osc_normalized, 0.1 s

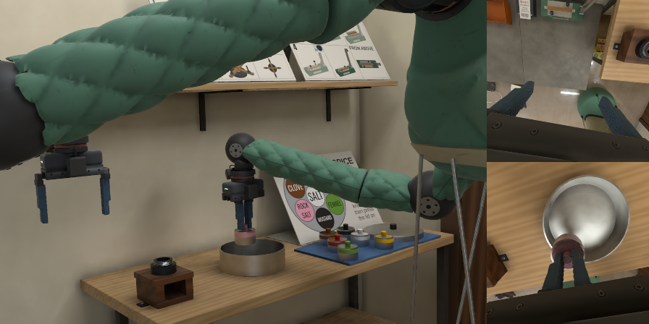R 811 66 954, 0 0 -100, 13 -99 0, 15. L 630 563 1083, 0 0 -100, 0 -100 0, 110. Base. Camera -499 846 1295, 85 -51 -11, -52 -86 -4

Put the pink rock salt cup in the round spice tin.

[0.000, 0.003, -0.015, 0.000, 0.000, 0.000, 0.99, 0.000, -0.003, 0.001, 0.000, 0.000, 0.000, -1.00, 0.000, 0.000, 0.000]
